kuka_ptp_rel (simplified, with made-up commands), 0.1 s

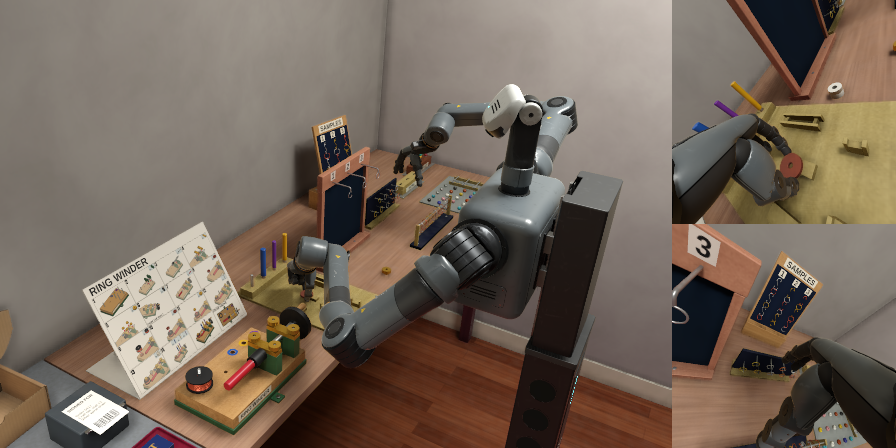R joints 72 117 -85 104 -97 46 -137, 501 -500 216, 1 1 -100, 86 -50 1, 96, tips 17 -11 122, 29 104 124, 6 105 125, -13 40 67. L joints 35 34 -52 101 36 -59 21, 573 17 29, -1 -1 -100, -76 65 0, 18, tips 16 -22 123, 26 -69 125, 6 -44 65, -13 -42 57. Torso joints 655. Base. Camera -242 1338 1069, 42 -78 -47, -87 -50 4

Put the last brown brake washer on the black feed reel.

R: GRIP(95.7)
L: PTP_REL {A1 0.31, A2 0.22, A3 0.31, A4 0.63, A5 0.36, A6 -0.70, A7 0.14}
L: GRIP(2.8)
